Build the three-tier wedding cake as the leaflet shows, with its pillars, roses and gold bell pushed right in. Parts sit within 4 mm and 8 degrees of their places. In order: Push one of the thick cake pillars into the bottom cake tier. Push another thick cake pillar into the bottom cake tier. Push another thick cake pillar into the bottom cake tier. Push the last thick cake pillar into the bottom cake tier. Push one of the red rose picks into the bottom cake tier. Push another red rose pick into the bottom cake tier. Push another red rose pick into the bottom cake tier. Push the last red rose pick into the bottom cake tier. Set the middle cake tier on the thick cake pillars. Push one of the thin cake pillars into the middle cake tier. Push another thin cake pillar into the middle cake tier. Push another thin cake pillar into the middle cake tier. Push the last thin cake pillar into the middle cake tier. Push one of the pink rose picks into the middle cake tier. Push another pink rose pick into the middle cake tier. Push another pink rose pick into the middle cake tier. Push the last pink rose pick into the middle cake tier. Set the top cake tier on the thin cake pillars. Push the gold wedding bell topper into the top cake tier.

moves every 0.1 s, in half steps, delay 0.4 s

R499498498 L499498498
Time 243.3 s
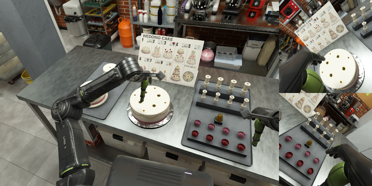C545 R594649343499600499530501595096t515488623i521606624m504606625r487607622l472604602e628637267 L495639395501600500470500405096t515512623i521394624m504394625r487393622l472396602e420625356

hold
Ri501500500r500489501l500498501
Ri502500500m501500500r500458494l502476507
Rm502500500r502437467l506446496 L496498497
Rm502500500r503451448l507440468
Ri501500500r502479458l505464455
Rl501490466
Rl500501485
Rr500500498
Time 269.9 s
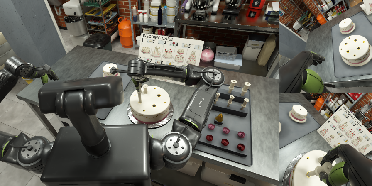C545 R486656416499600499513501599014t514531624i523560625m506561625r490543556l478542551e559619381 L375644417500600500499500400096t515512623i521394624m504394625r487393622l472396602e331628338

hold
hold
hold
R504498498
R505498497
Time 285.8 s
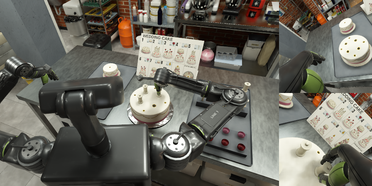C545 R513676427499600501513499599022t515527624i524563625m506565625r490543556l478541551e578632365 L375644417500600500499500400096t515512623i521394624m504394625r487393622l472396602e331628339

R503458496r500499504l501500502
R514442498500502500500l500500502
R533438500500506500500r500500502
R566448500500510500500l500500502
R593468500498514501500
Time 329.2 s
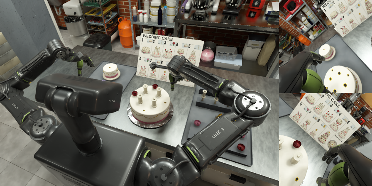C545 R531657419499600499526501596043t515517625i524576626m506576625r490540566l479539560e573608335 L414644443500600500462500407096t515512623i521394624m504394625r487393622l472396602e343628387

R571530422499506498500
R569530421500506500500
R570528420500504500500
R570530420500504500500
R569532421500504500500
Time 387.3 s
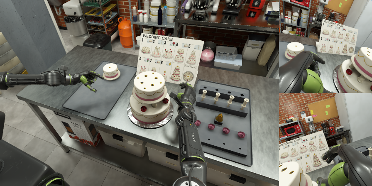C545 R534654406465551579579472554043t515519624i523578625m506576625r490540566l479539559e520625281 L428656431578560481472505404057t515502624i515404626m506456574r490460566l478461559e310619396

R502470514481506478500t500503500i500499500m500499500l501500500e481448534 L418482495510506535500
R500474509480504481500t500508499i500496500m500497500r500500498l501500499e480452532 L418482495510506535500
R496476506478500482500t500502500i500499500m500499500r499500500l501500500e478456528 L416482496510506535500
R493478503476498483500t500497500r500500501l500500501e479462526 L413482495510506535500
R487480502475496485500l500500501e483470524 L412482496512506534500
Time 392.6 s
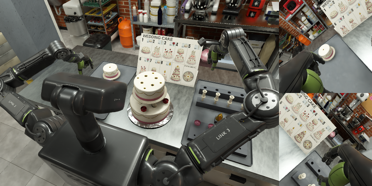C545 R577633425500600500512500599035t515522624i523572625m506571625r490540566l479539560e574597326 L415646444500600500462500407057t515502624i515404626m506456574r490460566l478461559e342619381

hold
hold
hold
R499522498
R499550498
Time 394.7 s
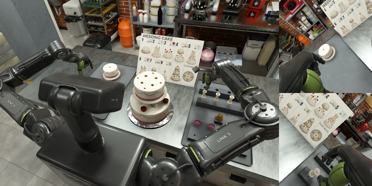C545 R576667426500600500512500599035t515522624i523572625m506571625r490540566l479539560e579609326 L414646444501600500462500407057t515502624i515404626m506456574r490460566l478461559e342618382

R501538497t500504500i500496500m500496500
R499520498t500503500i500496500m500496500
Rt500503500i500496500m500496500
R498498496t500503500i500496500m500496500
Rt500503500i500496500m500496500
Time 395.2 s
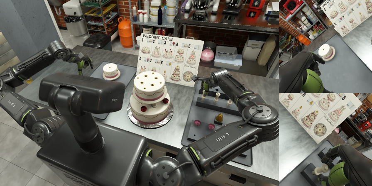C545 R577681426500600500512500599028t515525624i523569625m506568625r490540566l479539560e580614327 L414646444500600500462500407057t515502624i515404626m506456574r490460566l478461559e342618382

Rt500503500i500496500m500496500
Rt500503500i500496500m500496500
Rt500498500i500496500m500496500
Ri500496500m500496500
Ri500495500m500496500
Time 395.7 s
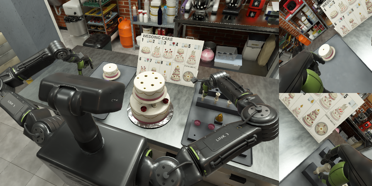C545 R576682426500600500512500599017t515529624i523563625m506562625r490540566l479539560e580615328 L414646444501600500462500407057t515502624i515404626m506456574r490460566l478461559e342618382

Ri500495500m500496500
Ri500495500m500495500
Rt500501500m501500500
Rt500505499i500499499m500499499r500500499l500500499
Rt500507499m500498498r500500497l500500497
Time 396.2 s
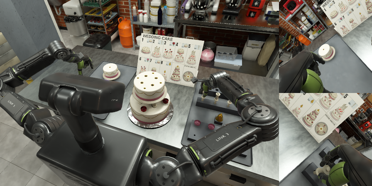C545 R577682426500600500512500599012t515528624i523556625m506556625r490540566l479539560e580615328 L414646444501600500462500407057t515502624i515404626m506456574r490460566l478461559e342618382

Ri500499499
Rt500506499i499498499m500496498r500500497l501500497
Rt500507499i499496499r500500497
Rm499495498r500500497l501501498
R501494497t500509498i499495499m499493498r500500497l501501498
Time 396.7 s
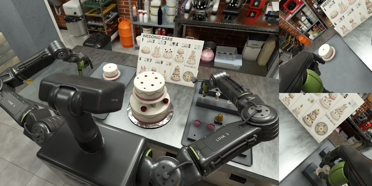C545 R576682426500600500512500599009t516530624i524553625m506555625r490540564l479539558e580615328 L414646444501600500462500407057t515502624i515404626m506456574r490460566l478461559e342618382

R501478497r500500497l500500498
R501456497l500500498
R499436498i499496498m500494497r500501498l500500498
R498424496
R492414497e489464496
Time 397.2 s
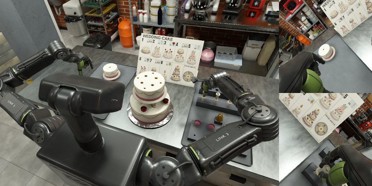C545 R577682426500600500512500599007t516531624i523552625m506555626r490540560l479540554e580615328 L414646444501600500462500407057t515502624i515404626m506456574r490460566l478461559e342618382

R484402499r499501499l500501499
R470398501
R456402501
R441410502r500501499l500501499e473452513
R429418500
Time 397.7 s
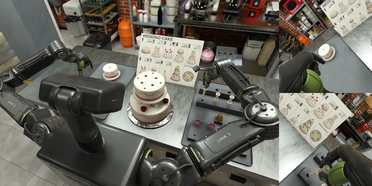C545 R576663426500600501512499599007t516531624i523552625m507554626r490541558l479540552e579609326 L414646444500600500462500407057t515502624i515404626m506456574r490460566l478461559e342618382

R419426501
R410434503
R407444504
R404452503e455458526
R400456503e450456526
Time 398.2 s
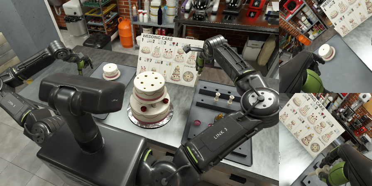C545 R561639427500600500512500599007t516531624i523552625m507554626r490542556l478542551e573597327 L414646444501600500462500407057t515502624i515404626m506456574r490460566l478461559e342618382

R400458503e448462527
R400460503e445466528
R400464503
R399466502
R399474502
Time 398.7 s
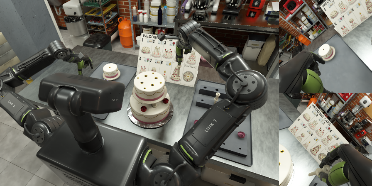C545 R535625429500600500512500599007t516531624i523552625m507554626r490542556l478542551e562586333 L414646444501600500462500407057t515502624i515404626m506456574r490460566l478461559e342618382

R402486503i499497499r500501500e437478530
R410502503e440482527
R440516500
R471526499m499493496
R495518498t499510497
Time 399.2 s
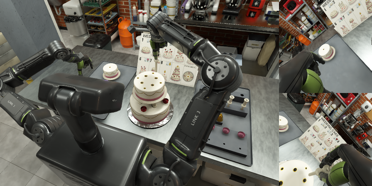C545 R507617430500600500512500599007t516531624i523552625m507554626r490542556l478542551e547578340 L414646444501600500462500407057t515502624i515404626m506456574r490460566l478461559e342618382

R503506496
hold
Rt500510497
hold
R498498496500502500500
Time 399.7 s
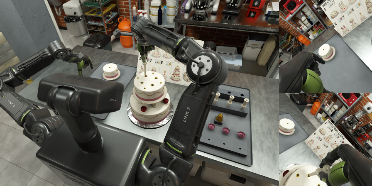C545 R495621431500600500512500599007t515531624i523552625m506554625r490543556l478542551e539576344 L414646444501600500462500407057t515502624i515404626m506456574r490460566l478461559e342618382

R501500497t500511497i499496498m500492496
R504504500
R506506499499500503500
R506506499
R504506498
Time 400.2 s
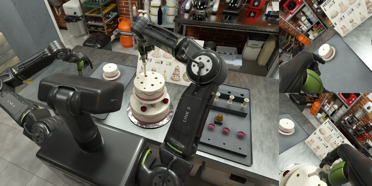C545 R495621431500600500513500599007t515532624i523553625m506554625r490543556l478542551e538576344 L414646444501600500462500407057t515502624i515404626m506456574r490460566l478461559e342618382

R502508499
R501508497498500501500
R501508497
R501508497
R503498496
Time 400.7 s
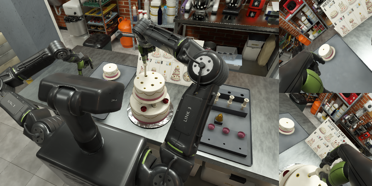C545 R496623432499600499513501599007t515531624i523552625m507554625r490543556l478542551e539577345 L414646444501600500462500407057t515502624i515404626m506456574r490460566l478461559e342618382

hold
R501496497
hold
hold
hold
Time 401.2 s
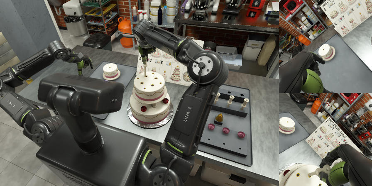C545 R496624432499600498513502599007t515531624i523552625m507554625r490543556l478542551e539578346 L414646444501600500462500407057t515502624i515404626m506456574r490460566l478461559e342618382

R503490496
R503484496502498499500
R503482496
R503484496t500512496i500497499
R503488496501500502500
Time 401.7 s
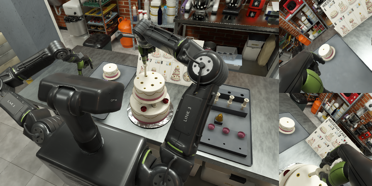C545 R496624432499600498513502599007t515531624i523552625m507554625r490543556l478542551e539578346 L414646444501600500462500407057t515502624i515404626m506456574r490460566l478461559e342618382

hold
hold
hold
R500500496
R500504496501500497500
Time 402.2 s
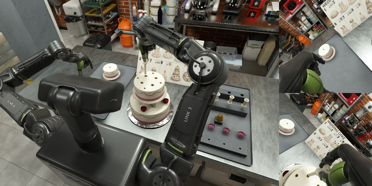C545 R496621432499600499512501599006t515532624i524552625m507555626r490543556l478542551e539577345 L414646444501600500462500407057t515502624i515404626m506456574r490460566l478461559e342618382

R500508496
R500508496501500497500
R501508497501500497500
R501508497501500497500m499491495
R502508495
R502508495
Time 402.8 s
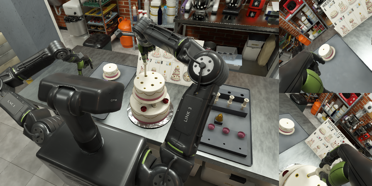C545 R496622432500600500512500599006t515532624i524552625m507555626r490543556l478542551e540577345 L414646444501600500462500407057t515502624i515404626m506456574r490460566l478461559e342618382

R501508497
R501508497
R501508497
R503506496
R503504496
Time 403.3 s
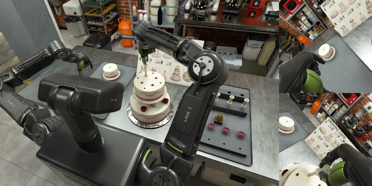C545 R496625431501600500512500599006t515532624i524552625m507555625r490543556l478542551e540578345 L414646444501600500462500407057t515502624i515404626m506456574r490460566l478461559e342618382

hold
hold
hold
hold
hold
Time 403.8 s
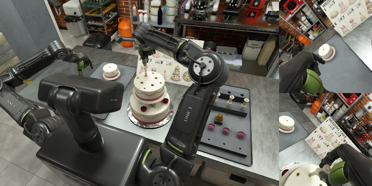C545 R496627432501600500512500599006t515532624i524552625m507555625r490543556l478542551e540578346 L414646444501600500462500407057t515502624i515404626m506456574r490460566l478461559e342618382

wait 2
R502516495
R502534495e500504504
R501546497e499506507
R502548499
R501542497
R501528497
R503518496
R503512496
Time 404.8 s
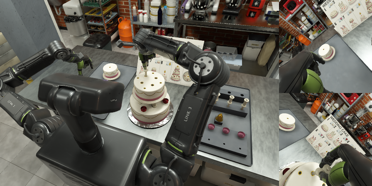C545 R496634431501600500512500599006t515532624i524552625m507555625r490543556l478542551e541579346 L414646444501600500462500407057t515502624i515404626m506456574r490460566l478461559e342618382

hold
R501502497
hold
Rt501512497i499498500
Rt501509498m499493497
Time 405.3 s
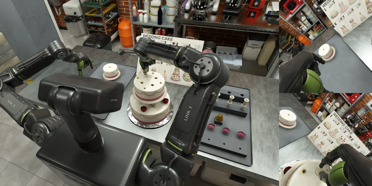C545 R496641432501600500512500599006t516532624i524552625m507554625r490543556l478542551e542581348 L414646444501600500462500407057t515502624i515404626m506456574r490460566l478461559e342618382

R503500496t500503499i500499500m499498499
R503498496t500499500i500501499m500501500
Rt500497500i500503499m500503500
Rt500495500i500505500m501505500
Rt499487500i500519500m500518499r500498503l500499503
Rt499490500i500516501m500515500r500499503
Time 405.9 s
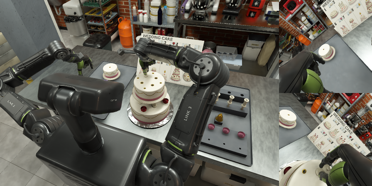C545 R496642432501600500512500599007t516531624i524553625m507555625r490543556l478542551e542581348 L414646444501600500462500407057t515502624i515404626m506456574r490460566l478461559e342618382

R500496496t499497500m499509500r500498506l501498506
Rr500500504l501499503
R501494497r500500504
R501478497r500500502l500500502
R503460496r500500502
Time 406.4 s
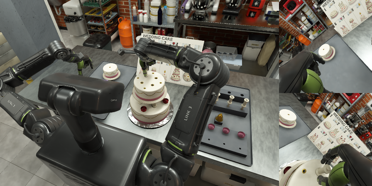C545 R496642432501600500512500599034t515520624i524569625m507570625r490542559l478541553e542581348 L414646444501600500462500407057t515502624i515404626m506456574r490460566l478461559e342618382

R514450493r500500502
R531452492500498500500l500500502e511490481
R561474489500496500500r500499501
R589500487500494500500r500499501
R601520485500494500500
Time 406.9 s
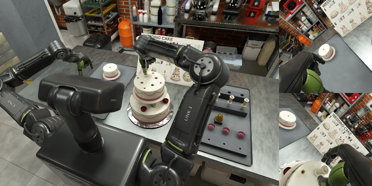C545 R496637432501600500512500599035t515521624i524571626m506572625r490541564l478539557e542580347 L414646444501600500462500407057t515502624i515404626m506456574r490460566l478461559e342618382

R601526485500494500500e562528468
R595528486500492500500e557530466
R594528484500492500500e555536467
R594530484500492500500e553542468
R597530485500492500500e550542470
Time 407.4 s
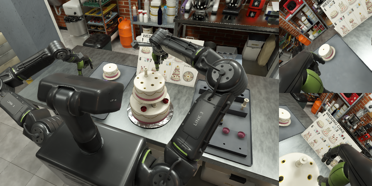C545 R514633429501600500509500600035t515521624i524571626m506572625r490540566l478539559e554583340 L414646444501600500462500407057t515502624i515404626m506456574r490460566l478461559e342618382

R597532485500492500500e545542470
R597532485500492500500e540542472
R595532486500492500500e534544475
R595532486500492500500e531544476
R595532486500492500500e526542481
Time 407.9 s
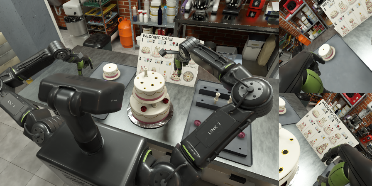C545 R539642426501600500501500600035t515521624i524571626m506572625r490540566l478539559e569593330 L414646444501600500462500407057t515502624i515404626m506456574r490460566l478461559e342618382

R593532487500492500500e522540485
R593536487500492500500e518540487
R591538486500494500500e514538493
R586540486500494500500e512538497
R574540487e509534505
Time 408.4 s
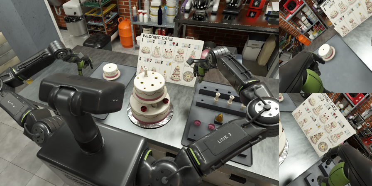C545 R565651423501600500493500600035t515521624i524571626m506572625r490540566l478539559e578604323 L414646444501600500462500407057t515502624i515404626m506456574r490460566l478461559e342618382

R551534491500496500500e504524503
R531526494
R512512497
hold
hold
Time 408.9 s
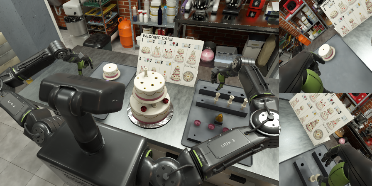C545 R589662420500600500488500599035t515521624i524571626m506572625r490540566l478539559e582615322 L414646444501600500462500407057t515502624i515404626m506456574r490460566l478461559e342618382

hold
hold
hold
R498498501
hold
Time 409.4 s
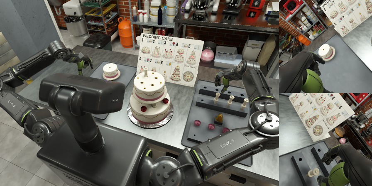C545 R593666419500600500486500599035t515521624i524571626m506572625r490540566l478539559e582617322 L414646444501600500462500407057t515502624i515404626m506456574r490460566l478461559e342618382

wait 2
R498518496
R497540495
R500554496
R501556497t500504500i500494500m500495500
R499550498
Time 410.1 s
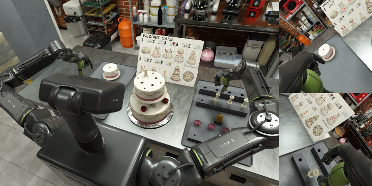C545 R593666420500600500486500599035t515521624i524571626m506572625r490540566l478539559e582617323 L414646444501600500462500407057t515502624i515404626m506456574r490460566l478461559e342618382

R499538498t500504500i500494499m500495500
R499520498t500503500i500494499m500495500
Rt500503500i500495500m500495500
Rt500503500m500495500
Rt500504500i500496500m500495500
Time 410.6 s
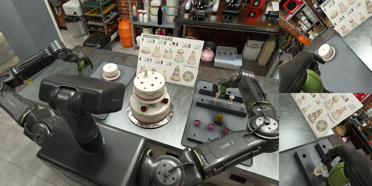C545 R593680419500600500487500599028t515524624i524567626m506568625r490540566l478539559e583622322 L414646444500600500462500407057t515502624i515404626m506456574r490460566l478461559e342618382

Rt500504500i500495500m500495500
Rt500504500i500495500m500495500
Rt500504500i500495500m500495500
Rt500499500i500495500m500499500
Rt500501500m500499499
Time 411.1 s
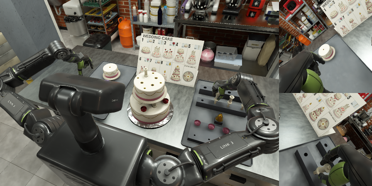C545 R593682419500600500486500599016t515529624i524560625m506561625r490540566l478539559e583624323 L414646444501600500462500407057t515502624i515404626m506456574r490460566l478461559e342618382

Rt500506498i499499499m500497498r500500499
R498494496t501511497i499498498m499495498r500500497l501500497
R498478496e497484499
R501458497i499497499r500500497
R499440498t500508498m500494498r500500497l501501498
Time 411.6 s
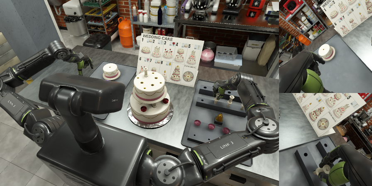C545 R593682419500600500487500599009t515530625i524553626m507557626r490540566l478539559e583624323 L414646444501600500462500407057t515502624i515404626m506456574r490460566l478461559e342618382

R498428496r500500497l501501498
R494414496500498500500r500500497l500500498
R485406496500496500500r500500497l500500498
R470402497500496500500e488460499
R456404496500496500500t499507498r500501498l500501498e487456500
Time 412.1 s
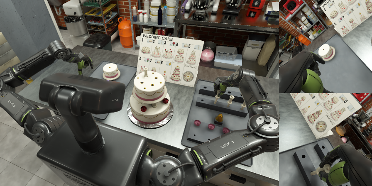C545 R593675419500600500486500599006t516533624i523553625m506557626r490540562l479540556e583620322 L414646444500600500462500407057t515502624i515404626m506456574r490460566l478461559e342618382

R440410495500494500500e486456498
R427420495500492500500e486460502
R418434495500494500500r499501499l500501499e486464502
R412442496500494500500e485466505
R407448495498492501500e483468506
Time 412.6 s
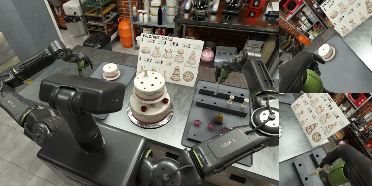C545 R587650419500600501484500599006t516533624i523553625m506556626r491540558l479540553e581610321 L414646444500600500462500407057t515502624i515404626m506456574r490460566l478461559e342618382

R403456495498492501500r500501499e481468511
R399462497500492500500t499507498m500494497e479470512
R398466495501492502500r500501499e477470513
R398466495501492502500t498507498
R400466494500494500500
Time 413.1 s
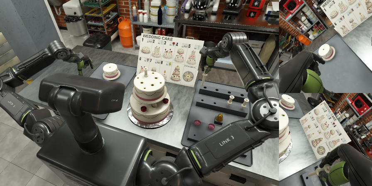C545 R565633418500600500477500597006t515533624i523553625m506556626r490542557l478542551e577600322 L414646444501600500462500407057t515502624i515404626m506456574r490460566l478461559e342618382

R400468494500494500500
R400468494500492500500e465466523
R398468495500492500500e458464524
R398470495501494502500e457466525
R397476493501494502500e456470528
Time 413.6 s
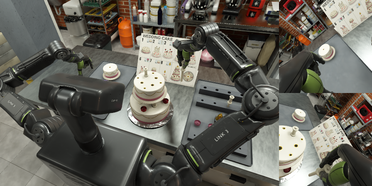C545 R537624418500600500471500596006t515533624i523553625m506556626r490543556l478542551e570592326 L414646444501600500462500407057t515502624i515404626m506456574r490460566l478461559e342618382

R400482494501494502500e452470529
R404496495500494500500
R413508495
R443520496501498502500t499508498i500499499
R474526497501498502500
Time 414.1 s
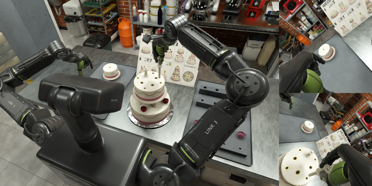C545 R509616417500600500465500594006t515533624i523553625m506556626r490543556l478542551e559583332 L414646444501600500462500407057t515502624i515404626m506456574r490460566l478461559e342618382

R494518496
hold
hold
R501498497
hold
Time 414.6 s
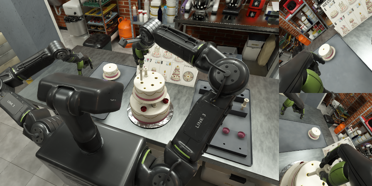C545 R490619417500600500462500592006t515533624i523553625m506556626r490543556l478542551e551579338 L414646444501600500462500407057t515502624i515404626m506456574r490460566l478461559e342618382

R502502499502500499500
R502506499503500496500
R502508499503500496500
R502508499503500496500
R502508499503500496500
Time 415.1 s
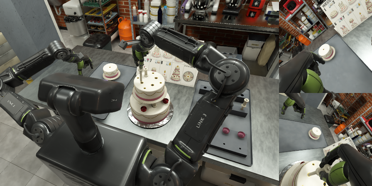C545 R490620417500600500461500592006t515533624i524553624m506557626r490543556l478542551e551580338 L414646444501600500462500407057t515502624i515404626m506456574r490460566l478461559e342618382

R500508500504500498500e495494498
R501508497
R503508496
R503508496
R501508497i500499500m499493496
